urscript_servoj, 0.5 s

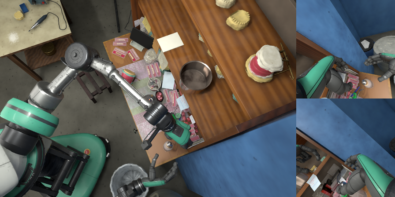R joints 57 -2 -59 66 -150 5 -82, 600 263 935, 1 100 0, 100 -1 -2, 72, tips 15 3 125, 21 90 126, 4 90 125, -12 91 122, -27 93 108. L joints -28 121 44 90 102 -56 20, 601 346 1051, -1 1 -100, -100 8 1, 43, tips 14 -18 124, 23 -76 125, 6 -76 125, -10 -40 66, -21 -39 59. Torso joints 196. Camera 544 203 1922, -12 28 -95, 92 39 0
servoj([0.9877, -0.0433, -1.0247, 1.1523, -2.6198, 0.0913, -1.4353]) # right
rq_move(65) # right
set_thumb([0.015, 0.003, 0.125]) # right
set_index([0.021, 0.090, 0.126]) # right
set_middle([0.004, 0.090, 0.125]) # right
set_ring([-0.012, 0.091, 0.122]) # right
set_little([-0.027, 0.093, 0.108]) # right
servoj([-0.4888, 2.1119, 0.7746, 1.5724, 1.7741, -0.9859, 0.3459]) # left
rq_move(140) # left
set_thumb([0.014, -0.018, 0.124]) # left
set_index([0.023, -0.076, 0.125]) # left
set_middle([0.006, -0.076, 0.125]) # left
set_ring([-0.010, -0.040, 0.066]) # left
set_little([-0.021, -0.039, 0.059]) # left
set_torso([0.196])

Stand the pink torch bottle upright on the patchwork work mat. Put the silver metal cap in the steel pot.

servoj([0.9610, -0.0516, -0.9338, 1.2787, -2.6384, 0.1850, -1.5349]) # right
set_ring([-0.013, 0.091, 0.122]) # right
set_little([-0.027, 0.092, 0.108]) # right
servoj([-0.3433, 2.0578, 0.7642, 1.6427, 1.7565, -1.0405, 0.3662]) # left
rq_move(139) # left
set_thumb([0.015, -0.018, 0.124]) # left
set_index([0.023, -0.077, 0.125]) # left
set_ring([-0.010, -0.040, 0.067]) # left
set_torso([0.145])
